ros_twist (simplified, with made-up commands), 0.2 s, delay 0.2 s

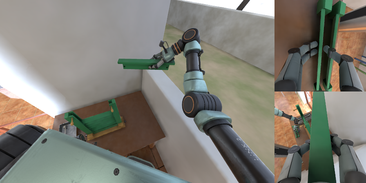R 619 88 649, -15 73 -66, 98 21 1, 14, tips 0 -15 145, 12 16 146, -12 16 146. L 100 394 12, -20 -42 -88, -70 -57 43, 15, tips 0 17 146, 12 -15 147, -12 -15 147. Base. Head 17 50. Camera 128 25 980, 61 19 -77, 29 -96 0

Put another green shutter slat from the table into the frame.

right_twist: {linear: {x: 0.000, y: 0.000, z: 0.000}, angular: {x: 0.00, y: 0.00, z: 0.00}}
right_gripper: {position: 0.000}
right_thumb: {thumb_x: 0.000, thumb_y: 0.000, thumb_z: 0.000}
right_index: {index_x: 0.000, index_y: 0.000, index_z: 0.000}
right_middle: {middle_x: 0.000, middle_y: 0.000, middle_z: 0.000}
left_twist: {linear: {x: 0.000, y: 0.000, z: 0.000}, angular: {x: 0.00, y: 0.00, z: 0.00}}
left_gripper: {position: 0.000}
left_thumb: {thumb_x: 0.000, thumb_y: -0.005, thumb_z: 0.000}
left_index: {index_x: 0.000, index_y: 0.014, index_z: -0.001}
left_middle: {middle_x: 0.000, middle_y: 0.015, middle_z: -0.001}
cmd_vel: {linear: {x: 0.000, y: 0.000}, angular: {z: 0.00}}
head: {pan: 0.00, tilt: 0.00}
